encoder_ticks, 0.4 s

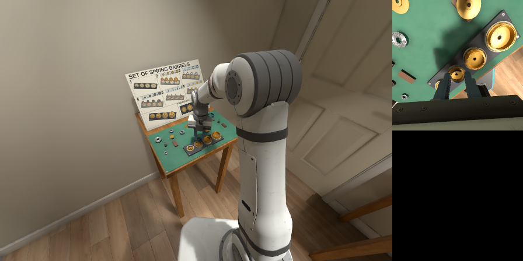R joints -20 23 106 3 56 23, 509 170 56, -10 0 -99, -8 -100 0, 27. Torso joints 444. Base. Camera 5 155 595, 72 5 -70, 6 -100 0
1824,2310,3259,2078,2684,2305,27,444,0,0,2048

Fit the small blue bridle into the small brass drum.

1819,2307,3276,2091,2681,2302,24,444,0,0,2048
